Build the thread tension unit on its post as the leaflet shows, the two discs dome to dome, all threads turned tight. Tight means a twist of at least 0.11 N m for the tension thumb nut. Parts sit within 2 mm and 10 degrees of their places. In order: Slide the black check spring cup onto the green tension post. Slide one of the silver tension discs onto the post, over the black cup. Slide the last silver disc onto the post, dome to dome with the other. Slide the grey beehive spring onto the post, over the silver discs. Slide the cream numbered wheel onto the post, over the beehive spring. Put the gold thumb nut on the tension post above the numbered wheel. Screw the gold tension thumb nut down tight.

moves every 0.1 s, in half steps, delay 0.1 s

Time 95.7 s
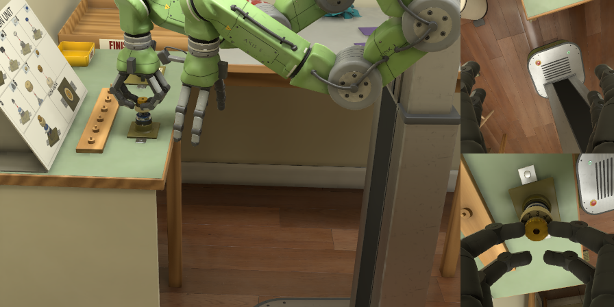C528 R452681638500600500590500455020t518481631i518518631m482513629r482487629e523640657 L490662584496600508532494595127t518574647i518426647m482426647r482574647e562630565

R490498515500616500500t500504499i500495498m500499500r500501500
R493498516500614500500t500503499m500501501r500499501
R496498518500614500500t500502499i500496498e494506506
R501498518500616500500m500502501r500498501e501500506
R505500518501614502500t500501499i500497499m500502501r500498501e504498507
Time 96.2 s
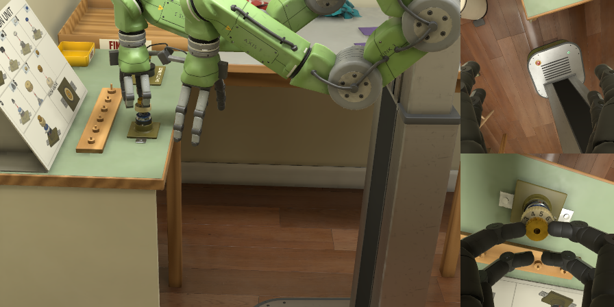C528 R450681642500600500506500400020t518482631i518519631m482512629r482488629e521642658 L490662584496600508532494595127t518574647i518426647m482426647r482574647e562630565

R507500517501614502500m500502501r500498501e507498505
R512498516500614500500t500501500i500497499m500502501r500498501
R515498514500616500500
R516500512500616500500r500499500
R517500509500614500500
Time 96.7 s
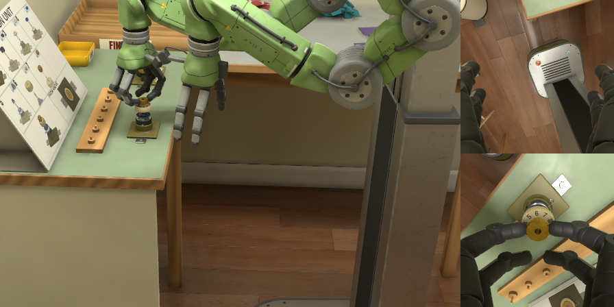C528 R452681646500600500416500445021t518482631i518519631m482514630r482485630e524644659 L490662584496600508532494595127t518574647i518426647m482426647r482574647e562630565

R519500505500614500500i500496498
R519500501500614500500i500495498m500499499r500501499
R519500496500616500500i500497499m500499500r500501500
R519498494500614500500t500501500i500500501m500500501r500500501
R515498494500590500500t500499500i500502501m500502501r500498501
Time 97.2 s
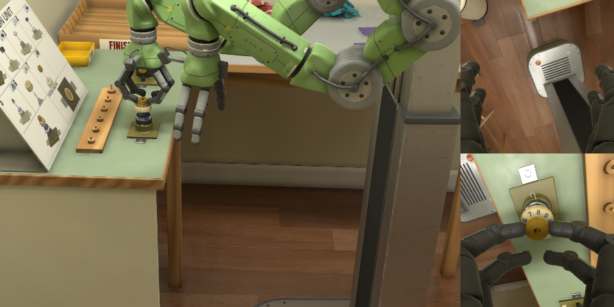C528 R456681646500600500411500545021t518482631i518519631m482514630r482486630e527646659 L490662584496600508532494595127t518574647i518426647m482426647r482574647e562630565

R508500498500546500500t500498500i500502500m500503500r500497500
Rt500497500i500502500m500503500r500497500
Rt500497500i500503500m500504500r500496500
Rt500496499i500503499m500506500r500494500
R502498499t500498499i500502499
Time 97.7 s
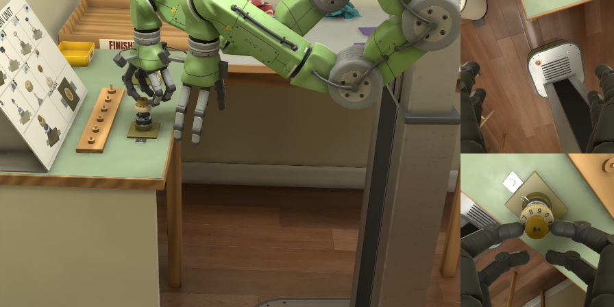C528 R457681645500600500428500570029t518478631i518523632m482519631r482481630e528646659 L490662584496600508532494595127t518574647i518426647m482426647r482574647e562630565

Ri500500499m500504500
R500498500498492501500r500498500
R496498505498452501500
R489498509500410500500
R486500508500386500500
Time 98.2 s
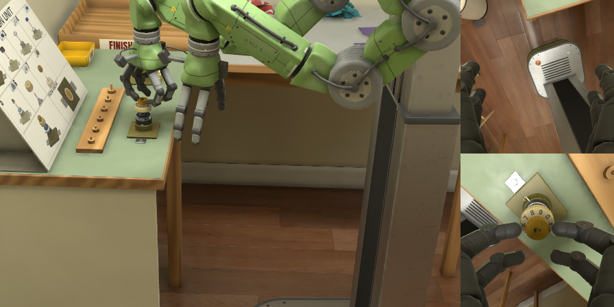C528 R457681646500600500414500552030t518477630i518523631m482523631r482477630e527645660 L490662584496600508532494595127t518574647i518426647m482426647r482574647e562630565

R484500504500382500500
R486500499500382500500
R485498495501382502500
R486498492501380502500
R489498488500382500500
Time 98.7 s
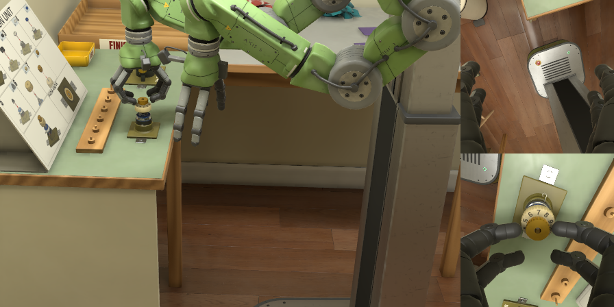C528 R452681646500600500414500449030t518477630i518523631m482523631r482477630e524641659 L490662584496600508532494595127t518574647i518426647m482426647r482574647e562630565

R492498486500382500500
R494498485498382501500
R497498483498382501500
R501498481500382500500
R506498483500382500500
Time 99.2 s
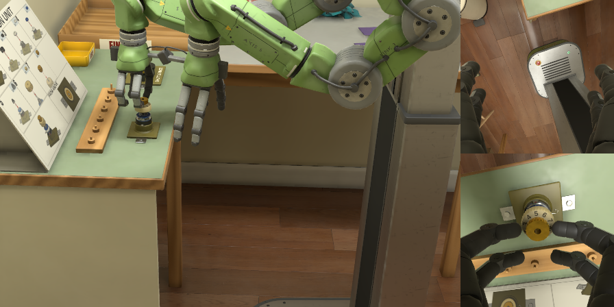C528 R450681642500600500504500400030t518477630i518523631m482523631r482477630e523636658 L490662584496600508532494595127t518574647i518426647m482426647r482574647e562630565

R510498485500382500500
R513498486500382500500
R514500488498382501500
R516500491498382501500
R519500496500380500500
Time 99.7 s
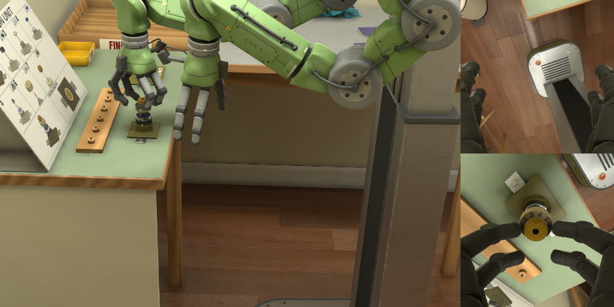C528 R452681638500600500590500456030t518477630i518523631m482523631r482477630e526632657 L490662584496600508532494595127t518574647i518426647m482426647r482574647e562630565

R521498500501382502500
R520498503500382500500
R519498505500380500500
R517498509500380500500t500503500i500497500m500497500r500503500
R514500513500382500500t500506500i500495500m500495500r500505500
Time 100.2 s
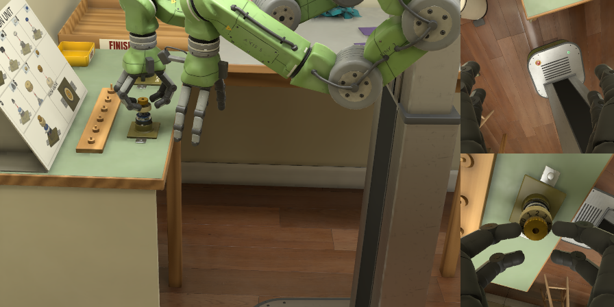C528 R457681638500600500581500559030t518477630i518523631m482523631r482477630e531628658 L490662584496600508532494595127t518574647i518426647m482426647r482574647e562630565

R511500515500390500500i500495500m500495500
R508498509500430500500i500495500m500495500r500505500
R505498504t500501499i500496498m500496498r500504498
R504500502500496500500t500507495i500487492m500488493r500512493
R503500501t500512492i500480487m500482488r500518488
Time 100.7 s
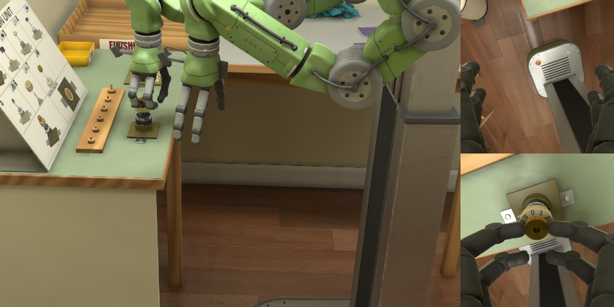C528 R458681641500600500530500596021t518481631i518518631m482516630r482484629e533626659 L490662584496600508532494595127t518574647i518426647m482426647r482574647e562630565

R502498499500508500500t500511494i500484491m500487493r500513493
R499496494500548500500t500511495i500484492m500493498r500507498
R495496487500592500500t501509496i500486494m500498501r500502501
R490498487501614502500t501508497i500489496m500500502r500500502
R490498490501618502500t500505498i500492497m500503502r500497503
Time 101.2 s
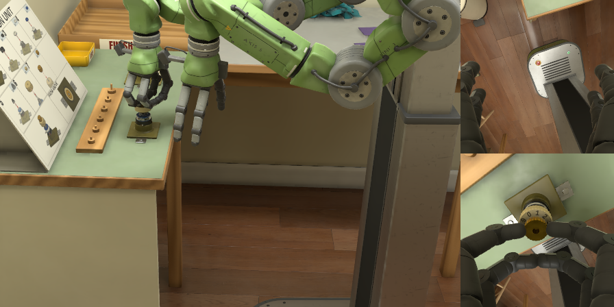C528 R457681639501600500567499574019t518482630i518517630m482506626r482494625e531629658 L490662584496600508532494595127t518574647i518426647m482426647r482574647e562630565

R487498494498620501500t500504498i500494498m500504502r500495503
R485500497498620501500t500503498i500495498m500505502r500495502
R485500502500618500500t500503499i500497499m500505502r500495502
R485500506500618500500t500502499m500504502r500496502
R484500509500618500500i500498499m500503501r500497501
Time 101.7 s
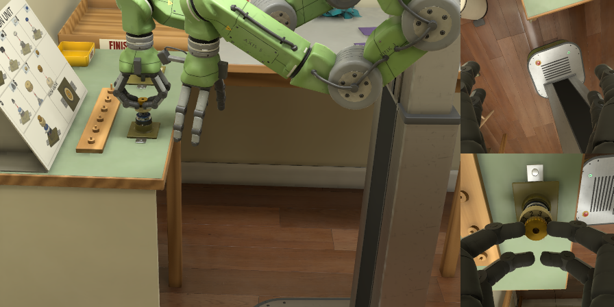C528 R453681638500600500597500476020t518481631i518517631m482512628r482488629e526634657 L490662584496600508532494595127t518574647i518426647m482426647r482574647e562630565

R488498511500618500500t500502499m500503501r500497501
R490498515500620500500
R494500517500618500500
R496500518500618500500t500503499i500496499m500499500r500501500
R499500519500618500500i500494498m500497499r500503499
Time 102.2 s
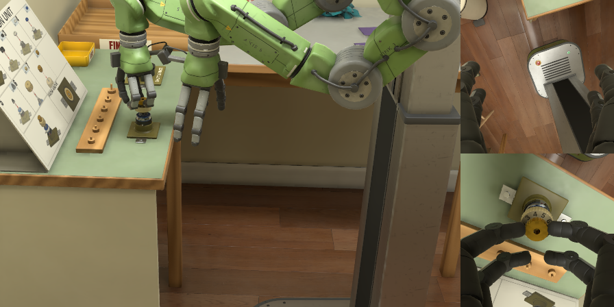C528 R450681641500600500524500403021t518481630i518518631m482515630r482485630e523638658 L490662584496600508532494595127t518574647i518426647m482426647r482574647e562630565

R504498519500618500500t500504499
R507498517500618500500i500493497
R512500516500618500500
R515500514500618500500t500502499i500494498
R518500511500618500500i500495498m500501500r500499500
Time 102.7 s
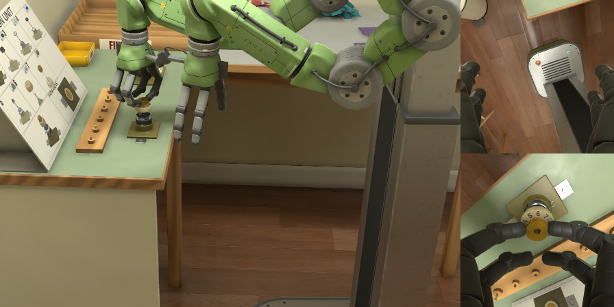C528 R451681645500600500426500433020t518482631i518518631m482512629r482487629e524643659 L490662584496600508532494595127t518574647i518426647m482426647r482574647e562630565

R517498509500610500500t500503498i500493497m500499500r500501500
R513498506500570500500t500508496i500485493m500492496r500508496
R506500503500528500500t500514492i500477486m500484490r500516490
Rt500515490i500475483m500483488r500517488e505472501
Rt500518490i500473483m500486491r500514491e505470501
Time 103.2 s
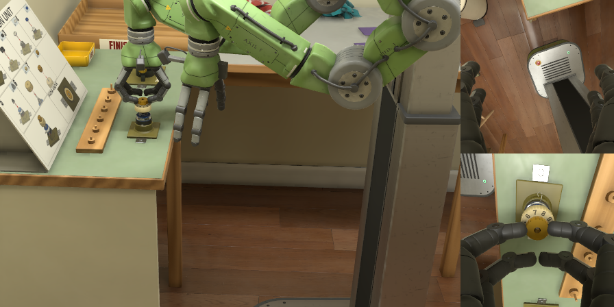C528 R454681646500600500400500491018t518483630i518517630m482506625r482494625e525646659 L490662584496600508532494595127t518574647i518426647m482426647r482574647e562630565

Rm500486493r500514492e505470501
Re505470501
Rt500517490e505470501
Re505470501
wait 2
R505498501500524500500
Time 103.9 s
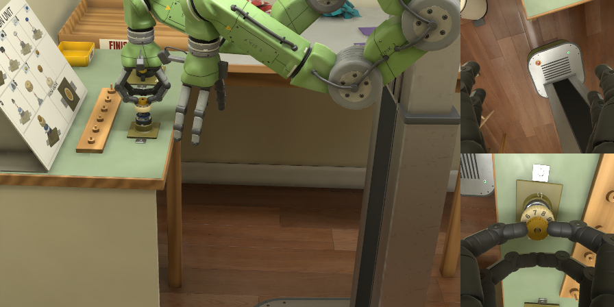C528 R454681646500600500400500490017t518484631i518517631m482505626r482494627e525646659 L490662584496600508532494595127t518574647i518426647m482426647r482574647e562630565

R510498501500546500500e507496501
R512498500500556500500
R511498499500558500500
R511500499500560500500
R509500500500554500500
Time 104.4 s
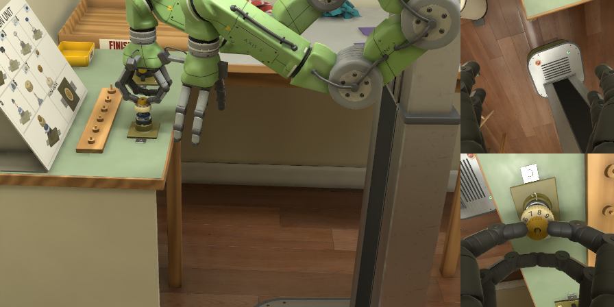C528 R456681646500600500405500532018t518484631i518517631m482505626r482494627e526646659 L490662584496600508532494595127t518574647i518426647m482426647r482574647e562629565

R506500499500534500500
hold
R505498504498504501500
R506498506
hold
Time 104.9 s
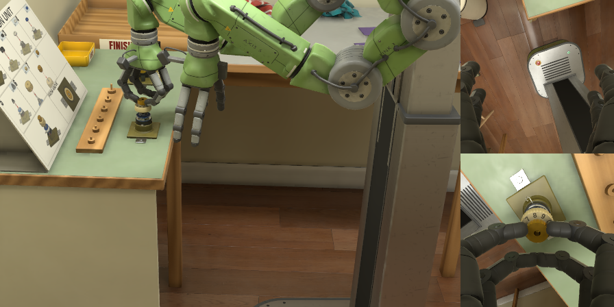C528 R456681645500600500414500551017t518484631i518517631m482505626r482494627e527646659 L489662583496600508532493595127t518574647i518426647m482426647r482574647e562629565

R506498506500502500500
R507498505500516500500
R509498504500526500500
R507500505501522502500
hold
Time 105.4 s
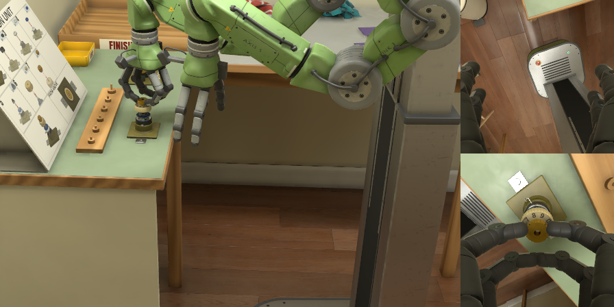C528 R456681645501600500420501560017t518484631i518517631m482505626r482494627e527646659 L489662583496600508532493595127t518574647i518426647m482426647r482574647e562629565

hold
hold
R508498507500512500500
R509498504500522500500
R507500505498518501500
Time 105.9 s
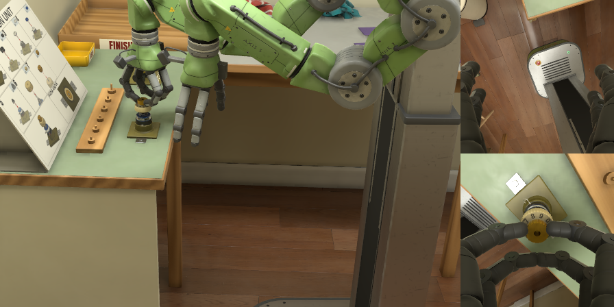C528 R457681645500600501426500568017t518484631i518517631m482505626r482494627e527646659 L489662584496600508532493595127t518574647i518426647m482426647r482574647e562629565

hold
hold
hold
Rt500509494i500485493m500493495r500508495
Rt500501500i500499500m500499500r500501500
Rt500499500i500501500m500501500r500499500
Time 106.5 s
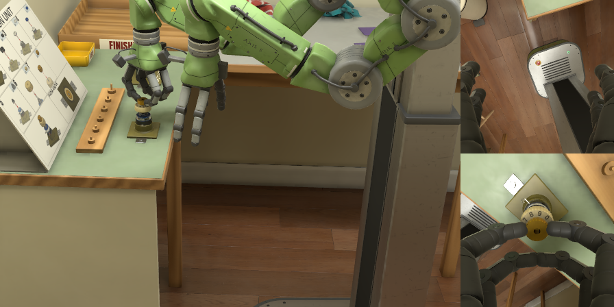C528 R457681645500600500428500570019t518483631i518517631m482505626r482494627e527647659 L490662584496600508532494595127t518574647i518426647m482426647r482574647e562629565

Rt500499500i500501500m500502500r500498500
R504500502t500498500i500501500m500502500r500498500
Ri500502500m500502500r500498500
Rt500493499i500508499m500513502r500488502
Rt500491499i500511499m500517503r500484502
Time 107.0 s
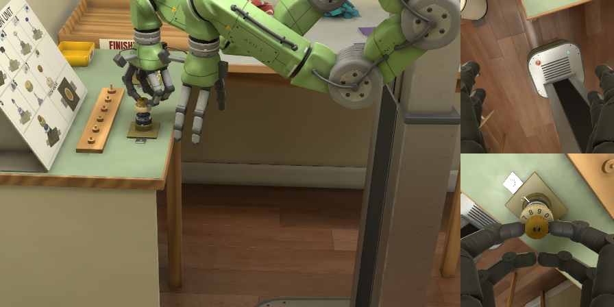C528 R457681645500600500428500570026t518479631i518521631m482510627r482489628e528647659 L490662584496600508532494595127t518574647i518426647m482426647r482574647e562629565

Rt500494499i500507499m500515503r500486502
Rt500499500i500501500m500509502r500491502
Ri500498500r500496501
hold
Rm500501500
Rm500501500
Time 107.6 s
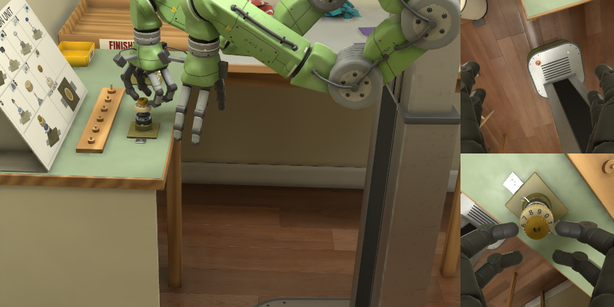C528 R457681645500600500428500570036t518474631i518526631m482525630r482475630e528647659 L490662584496600508532494595127t518574647i518426647m482426647r482574647e562629565

hold
R503490501
R503474501
R506458499500496504500
R512446498501488511500
R523444496501478522500
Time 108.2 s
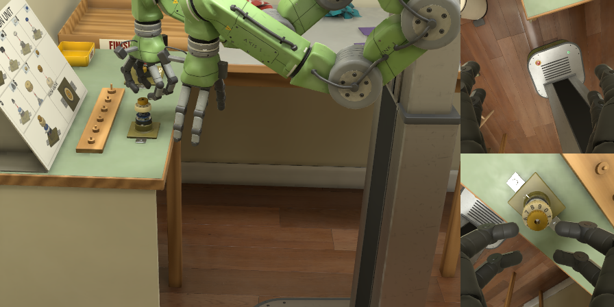C528 R458674645496600500426497567036t518474631i518526631m482526631r482475630e530642660 L489662584496600508532494595127t518574647i518426647m482426647r482574647e562629565

R535450494501466534500
R543456494502458540500
R543458494501456543500e588530517
R541462495500458541500
R538464494501460538500
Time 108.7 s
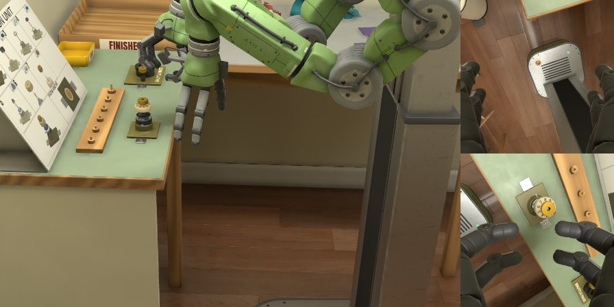C528 R468661643460591492413465535036t518474631i518526631m482526631r482474630e550649664 L490662584496600508532494595127t518574647i518426647m482426647r482574647e562629565

R534468495502466531500
R523476496500474525500
R514486497499486514500
R506494499499494507500
hold
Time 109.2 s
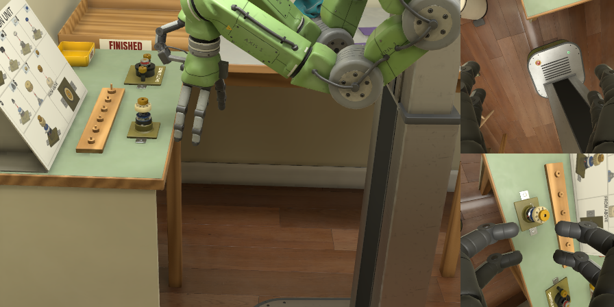C528 R472656642447584484415451520036t518474631i518526631m482526631r482474630e563651667 L490662584496600508532494595127t518574647i518426647m482426647r482574647e562629565

hold
hold
hold
R501502502
hold
hold
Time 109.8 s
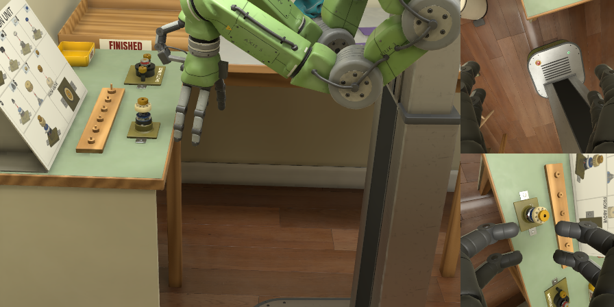C528 R472656643447584484415451520036t518474631i518526631m482526631r482474630e563651667 L490662584496600508532494595127t518574647i518426647m482426647r482574647e562629565

hold
hold
hold
hold
hold
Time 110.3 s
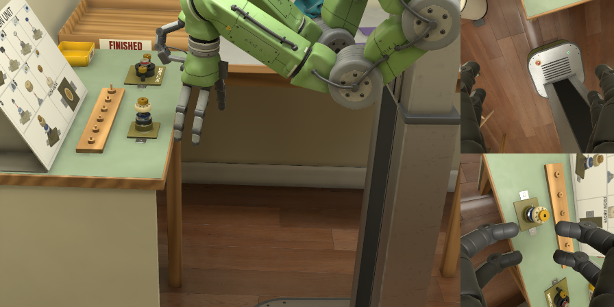C528 R472656643447584484415451520036t518474631i518526631m482526631r482474630e563651667 L490662584496600508532494595127t518574647i518426647m482426647r482574647e562629565

hold
R500500500
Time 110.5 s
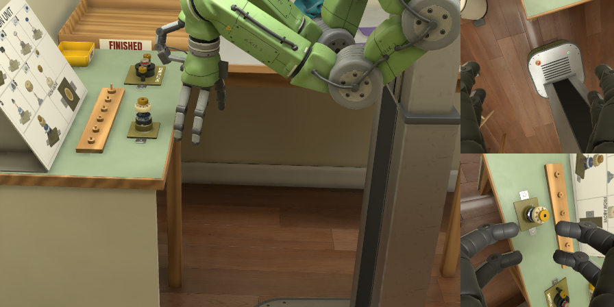C528 R472656643447584484415451520036t518474631i518526631m482526631r482474630e563651667 L490662584496600508532494595127t518574647i518426647m482426647r482574647e562629565

done
